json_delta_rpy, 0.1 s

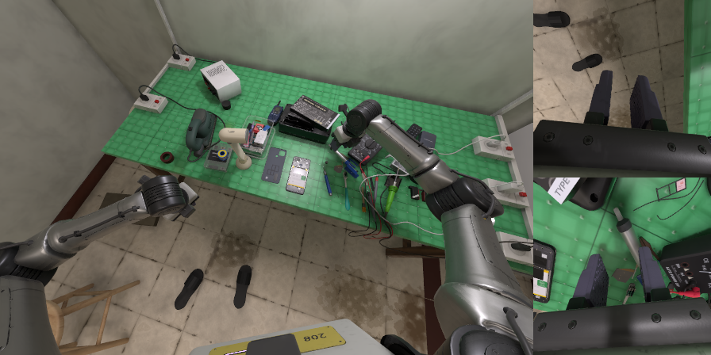R 573 -356 74, 7 3 -100, 19 -98 -1, 37. L 401 221 119, 17 13 -98, 64 -77 1, 24. Camera 218 -9 667, 40 -6 -92, -15 -99 0

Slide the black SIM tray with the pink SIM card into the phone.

{"right": {"position": {"x": 16.2, "y": -10.8, "z": -1.1}, "rotation": {"roll": 0.0, "pitch": -1.2, "yaw": 2.4}}}
